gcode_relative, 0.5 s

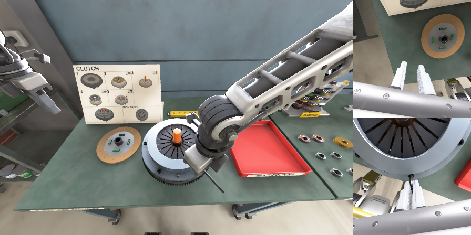R 263 -72 139, 0 1 -100, 62 -78 -1, 5. L 419 419 232, -1 -1 -100, -34 -94 1, 24. Base. Head 0 45. Camera 121 0 490, 71 0 -71, 0 -100 0

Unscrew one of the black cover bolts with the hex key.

T1 G91 G1 X-0.9 Y1.1 Z6.2 A-2.2 B2.8 C-2.0 S0.4
